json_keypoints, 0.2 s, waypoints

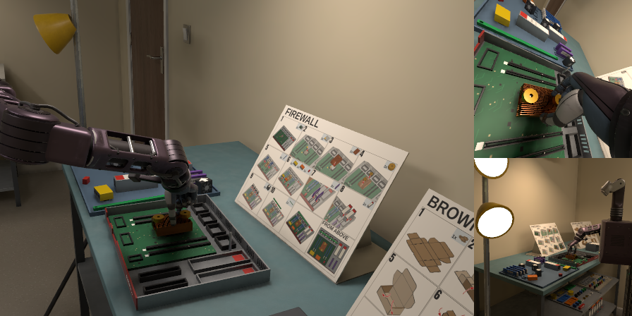R 310 -496 56, 0 0 -100, 85 53 0, 25, tips 13 15 104, 13 68 105, 6 37 62, -8 33 56, -18 33 50. Base. Camera -355 -1190 554, 74 58 -34, 63 -78 4
{"arm": {"points": [310.7, -496.5, 176.4, 291.5, -508.0, 56.4, 329.4, -484.3, 56.4], "thumb": [12.9, 15.2, 104.4], "index": [12.8, 68.0, 105.2], "middle": [5.5, 36.9, 61.9], "ring": [-8.3, 33.5, 55.7], "little": [-18.2, 32.6, 50.2]}, "base": [0.0, 0.0, 0.000]}

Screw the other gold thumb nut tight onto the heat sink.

{"arm": {"points": [318.0, -497.7, 175.9, 298.5, -509.5, 55.9, 337.2, -485.4, 55.9], "thumb": [12.9, 15.4, 104.4], "index": [11.8, 69.0, 105.3], "middle": [5.5, 36.9, 62.0], "ring": [-8.4, 34.1, 54.9], "little": [-18.0, 32.6, 50.2]}, "base": [0.0, -0.1, 0.000]}
